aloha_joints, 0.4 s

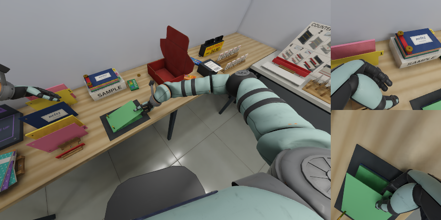R joints 78 42 -89 89 -79 35 -59, 498 31 47, -2 98 -19, 7 -18 -98, 0, tips 13 33 105, 18 45 106, 3 45 105. L joints 45 76 -28 92 117 -80 88, 542 332 175, -11 -72 -68, -79 -35 50, 19, tips 12 -24 104, 18 -55 105, 4 -55 105. Torso joints 232. Base. Camera 141 -19 544, 54 -17 -82, -25 -97 4
[0.789, 1.326, -0.496, 1.597, 2.039, -1.392, 1.529, 0.23, 0.012, -0.024, 0.104, 0.018, -0.055, 0.105, 0.004, -0.055, 0.105, 1.362, 0.741, -1.554, 1.556, -1.370, 0.614, -1.031, 0.00, 0.013, 0.033, 0.105, 0.018, 0.045, 0.106, 0.003, 0.045, 0.105, 0.232, 0.000, 0.000, 0.000]

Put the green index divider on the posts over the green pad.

[0.824, 1.213, -0.422, 1.302, 1.901, -1.290, 1.143, 0.23, 0.012, -0.024, 0.104, 0.017, -0.055, 0.105, 0.004, -0.055, 0.105, 1.500, 0.698, -1.672, 1.536, -1.447, 0.726, -0.873, 0.11, 0.013, 0.028, 0.105, 0.018, 0.052, 0.106, 0.003, 0.051, 0.105, 0.232, 0.000, 0.000, 0.000]
